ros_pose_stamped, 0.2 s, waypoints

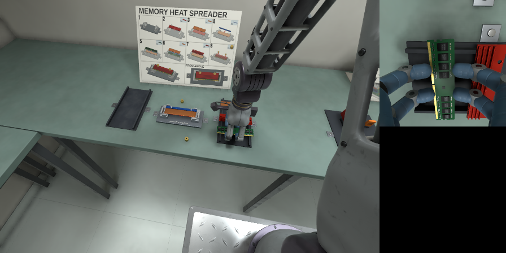R 654 113 14, 0 0 -100, 100 4 0, 25, tips 18 -21 130, 18 20 130, -18 21 130, -18 -19 131. Camera 272 203 546, 58 10 -81, 17 -98 0
pose: {position: {x: 0.6541, y: 0.1125, z: 0.0145}, orientation: {x: -0.694, y: -0.720, z: 0.000, w: 0.002}}
gripper: {position: 0.0250}
thumb: {thumb_x: 0.0184, thumb_y: -0.0209, thumb_z: 0.1305}
index: {index_x: 0.0184, index_y: 0.0201, index_z: 0.1303}
middle: {middle_x: -0.0184, middle_y: 0.0210, middle_z: 0.1302}
ring: {ring_x: -0.0184, ring_y: -0.0191, ring_z: 0.1307}

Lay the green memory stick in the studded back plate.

pose: {position: {x: 0.6553, y: 0.1178, z: 0.0259}, orientation: {x: -0.694, y: -0.720, z: 0.000, w: 0.002}}
gripper: {position: 0.0100}
thumb: {thumb_x: 0.0184, thumb_y: -0.0193, thumb_z: 0.1299}
index: {index_x: 0.0184, index_y: 0.0155, index_z: 0.1285}
middle: {middle_x: -0.0184, middle_y: 0.0161, middle_z: 0.1284}
ring: {ring_x: -0.0184, ring_y: -0.0138, ring_z: 0.1287}
